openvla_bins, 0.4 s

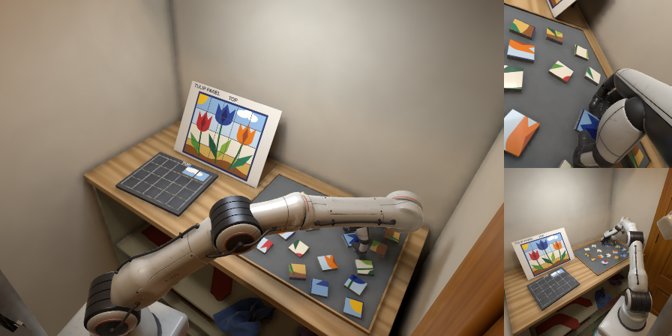R 311 225 1077, -3 78 63, -17 -62 76, 30, tips 23 31 156, 23 102 158, 9 62 105, -14 57 94, -30 55 85. Base. Camera 858, 4 -78 -62

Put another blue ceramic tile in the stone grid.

128 133 132 128 128 128 56 128 128 128 128 128 128 128 128 128 128 128 128 128 128 128 128 128 128
